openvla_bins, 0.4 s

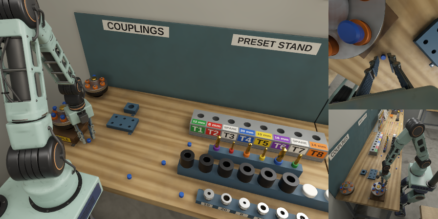R -345 123 1026, 0 75 66, 76 -43 49, 32. Base. Camera 797, -1 -75 -66

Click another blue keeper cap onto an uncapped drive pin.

128 132 133 128 128 128 59 128 128 128
